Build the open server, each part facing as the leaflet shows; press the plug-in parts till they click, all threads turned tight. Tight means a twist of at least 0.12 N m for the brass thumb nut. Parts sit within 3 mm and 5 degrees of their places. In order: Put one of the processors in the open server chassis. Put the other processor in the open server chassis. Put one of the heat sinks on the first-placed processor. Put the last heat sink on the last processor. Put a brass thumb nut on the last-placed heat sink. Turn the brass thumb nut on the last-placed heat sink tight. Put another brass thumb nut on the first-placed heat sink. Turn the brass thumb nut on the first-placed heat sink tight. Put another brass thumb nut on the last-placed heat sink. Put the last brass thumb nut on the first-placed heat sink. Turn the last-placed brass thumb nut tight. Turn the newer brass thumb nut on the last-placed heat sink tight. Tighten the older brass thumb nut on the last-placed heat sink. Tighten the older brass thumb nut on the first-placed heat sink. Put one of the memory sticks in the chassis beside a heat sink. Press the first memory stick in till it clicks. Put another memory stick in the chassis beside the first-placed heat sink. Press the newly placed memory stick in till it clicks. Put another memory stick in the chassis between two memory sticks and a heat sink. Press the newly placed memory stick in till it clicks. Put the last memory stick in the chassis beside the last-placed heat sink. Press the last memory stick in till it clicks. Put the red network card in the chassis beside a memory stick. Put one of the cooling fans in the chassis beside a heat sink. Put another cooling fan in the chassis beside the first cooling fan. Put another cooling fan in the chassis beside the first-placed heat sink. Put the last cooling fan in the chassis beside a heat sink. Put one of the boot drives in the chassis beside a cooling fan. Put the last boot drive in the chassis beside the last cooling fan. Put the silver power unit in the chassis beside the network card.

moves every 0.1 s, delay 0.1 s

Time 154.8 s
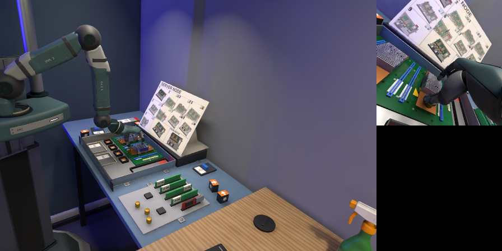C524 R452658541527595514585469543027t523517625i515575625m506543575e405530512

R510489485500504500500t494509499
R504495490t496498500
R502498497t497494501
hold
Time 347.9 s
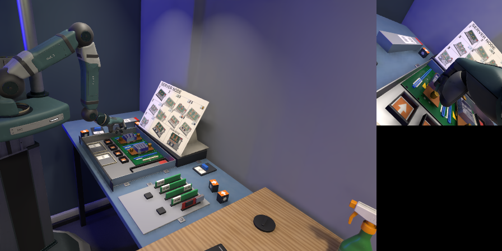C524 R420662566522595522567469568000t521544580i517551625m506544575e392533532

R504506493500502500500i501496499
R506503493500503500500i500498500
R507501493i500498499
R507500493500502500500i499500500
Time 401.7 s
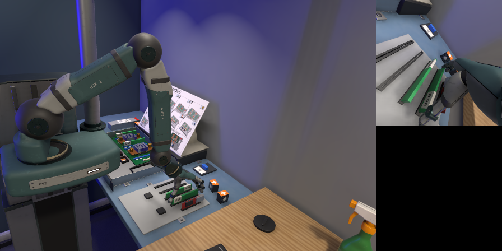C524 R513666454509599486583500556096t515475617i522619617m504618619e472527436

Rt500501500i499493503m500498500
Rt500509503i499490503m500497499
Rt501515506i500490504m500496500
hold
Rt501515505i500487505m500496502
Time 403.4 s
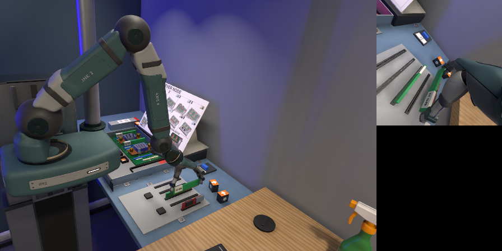C524 R513653454509599486583500556096t515479618i522618617m504609622e464516433

hold
Rt500511503i499483506
hold
hold
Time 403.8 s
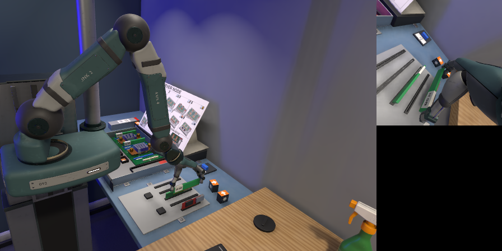C524 R513653454509599486583500556096t515480618i522618617m504609622e464516433

B499500500
B494500500
B486500500
B477500501
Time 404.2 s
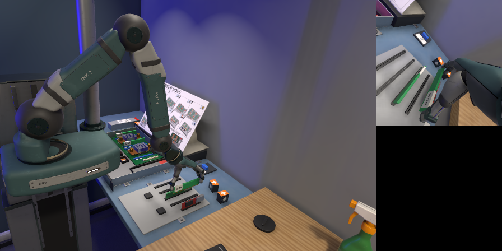C524 R512653456509599486583500556096t515480618i522619617m504609622e462516435

B468500502
B460500502
B453500502
B446500503
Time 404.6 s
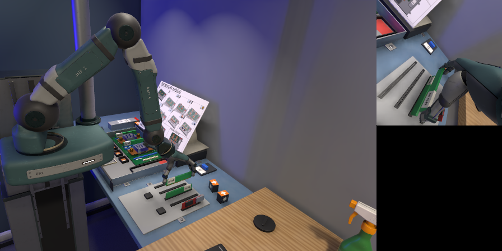C524 R502653470509599486583500556096t515480618i522619617m504609622e452516448

B440500503
B436500503
B433500503
B431500503
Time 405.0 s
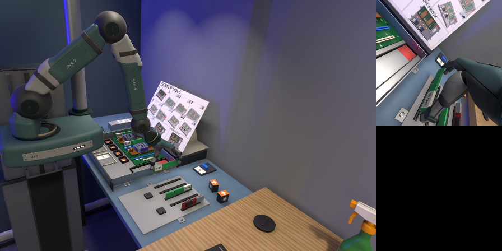C524 R484653495509599486582500557096t515480618i522619617m504609622e436516471

B430500503
B430500503
B430500503
B433499503
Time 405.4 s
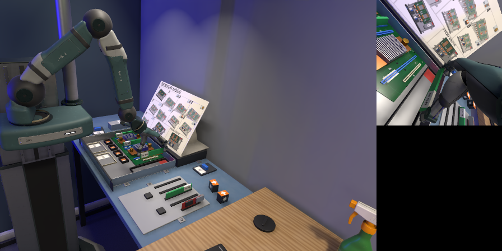C524 R465653521510599486582500557096t515480618i522619617m504609622e418516495

B437499503
B441500501
B447500500
Rt500509503 B454500501
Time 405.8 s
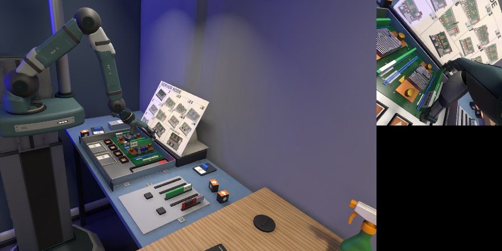C524 R452653539510599486582500558096t515480618i522619617m504609622e403516516

B461500502
B468500501
B477500501
B486500501
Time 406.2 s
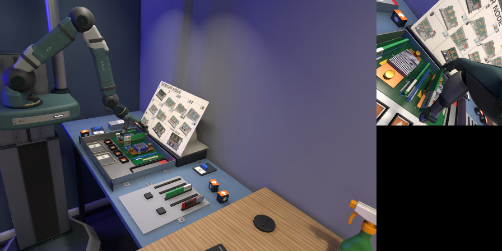C524 R442653551510599486581500558096t515479618i522618617m504609622e394516528

hold
hold
R501501500 B500500500
R503507502501501500500
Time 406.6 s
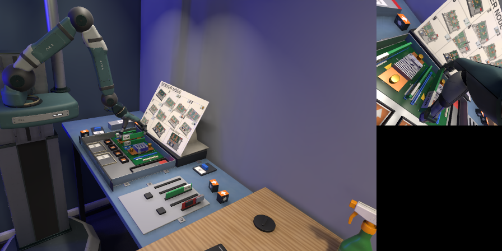C524 R442653552510599487581500558096t515479618i522618617m504609622e393516529

R506513505501502501500
R508517506501502501500
R508516506501502501500
R505510504501501500500
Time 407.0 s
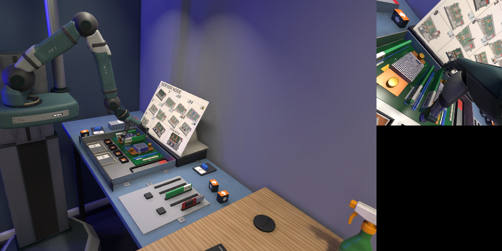C524 R445659554508599488583500556096t515479618i522618617m504609622e398522531

hold
hold
Rt499509503i499482507
hold
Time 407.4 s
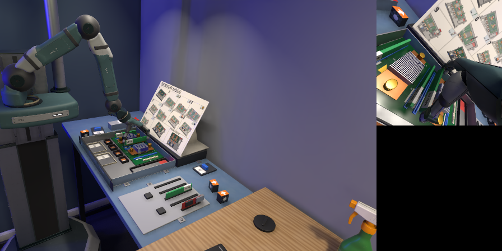C524 R446660554508599489583500556096t515479618i522618617m504609622e398523532

hold
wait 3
R500501499
R500503499
R500503499
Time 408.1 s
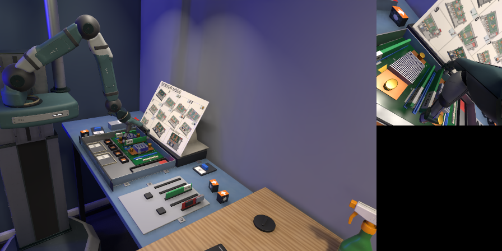C524 R446661554508599488583500556096t515479618i522618618m504609622e399523532

R500502499
R500504500
R499507500
R500509500
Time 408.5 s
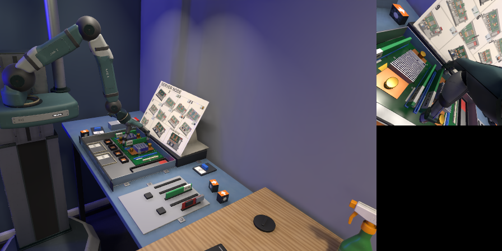C524 R445663554508599488583500556096t515479618i522618618m504609622e400525532

R500509500499500501500
R501506500498500505500t501509503i499483506
R502504501496500508500
R502504500497500506500
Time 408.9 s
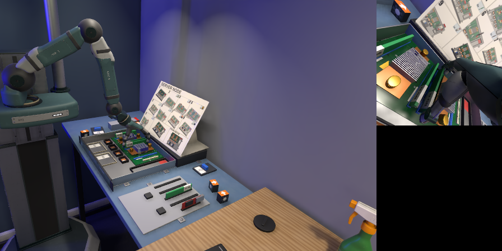C524 R446665554504599487583504556096t515478618i521618617m504609622e401526533

R501504499498500503500
hold
hold
hold
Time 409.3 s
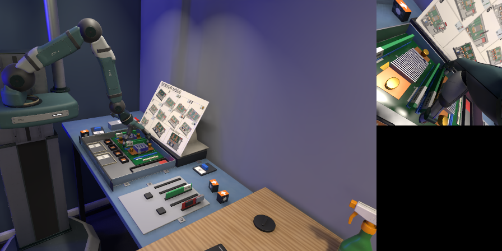C524 R446665554501599485582507556096t515478617i521618618m504609622e400526533

Rt500511503i500482506
hold
hold
hold
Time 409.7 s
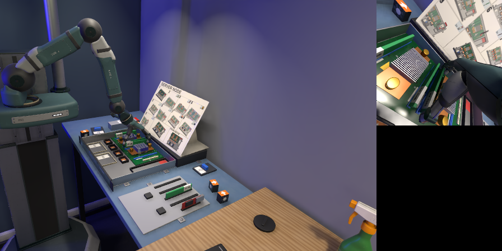C524 R446665554501599485582508556096t516479618i522618617m504609622e400526533

Rt498505503i499491504
Rt500499500i500500501
Rt501498499i500502499m500502499
Rt505497497i500503497m500505497
